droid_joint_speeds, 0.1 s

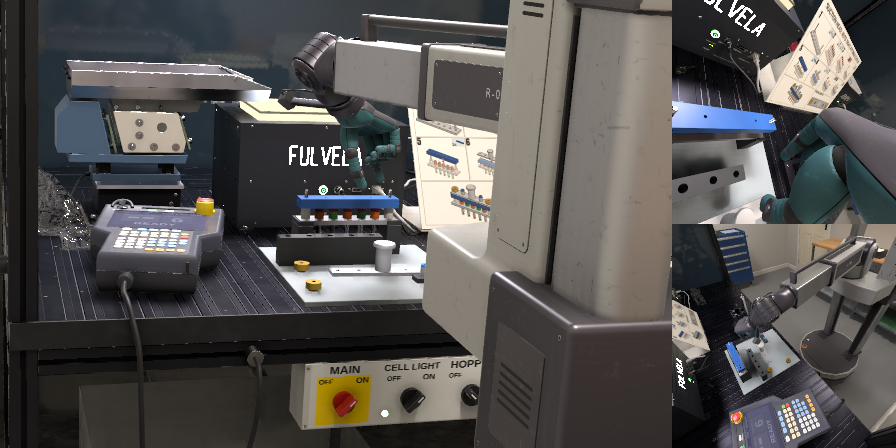R joints -14 88 204 -42 -81 62, 771 60 157, -13 -20 -97, 67 -74 6, 24, tips 15 18 122, 15 77 123, 6 37 87, -9 31 78, -18 33 70. Torso joints 673. Base. Camera -930 640 509, 93 -29 -23, -28 -96 6

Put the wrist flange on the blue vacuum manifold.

[-0.03, -0.06, -0.005, 0.00, -0.24, 0.65, 0.74, 0.000, 0.000, 0.000, 0.000, 0.000, 0.000, 0.000, 0.000, 0.000, 0.000, 0.000, 0.000, 0.000, 0.000, 0.000, 0.000, 0.000, 0.000, 0.00]
